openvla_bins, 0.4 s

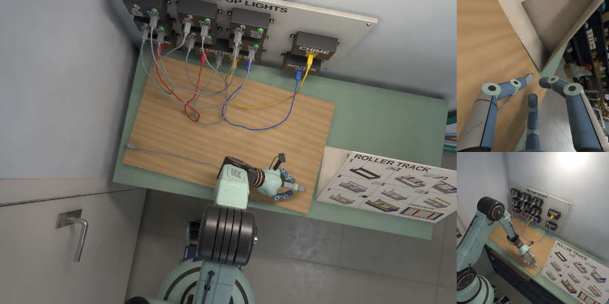R 213 115 1102, 80 23 55, 8 87 -48, 26, tips 0 -21 147, 18 10 147, -19 11 147. Base. Camera 2015, 2 -8 -100

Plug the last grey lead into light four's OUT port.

145 133 141 129 127 127 47 128 128 128 128 128 128 128 128 128 128 128 128
